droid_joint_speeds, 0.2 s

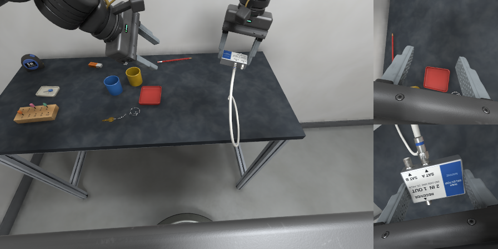R joints 122 18 -119 82 -72 39 -9, 573 -172 1027, -7 11 -99, 31 95 8, 74. L joints 99 32 -73 113 -70 -3 -111, 549 61 1062, 35 -55 -75, -87 11 -49, 63. Torso joints 659. Camera 122 -4 1343, 57 -3 -82, -6 -100 0

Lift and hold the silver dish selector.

[0.10, 0.26, 0.03, 0.40, 0.13, -0.04, 1.13, 0.41, 0.32, -0.41, -0.11, 0.16, -0.05, -0.06, 0.63, 0.58, 0.003]
